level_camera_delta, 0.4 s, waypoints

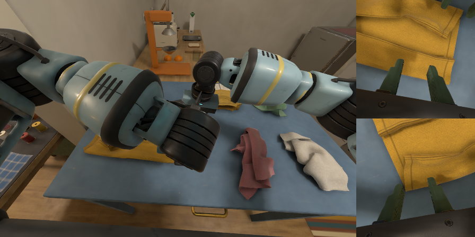R 63 357 310, -8 100 1, -99 -8 14, 40. L 4 340 186, -6 90 43, 99 9 -5, 40. Base. Head 3 48. Camera 1222, 0 74 67, 100 0 0

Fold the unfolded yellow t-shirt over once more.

R501533500501491503500 L557531501500501502500 B500500500
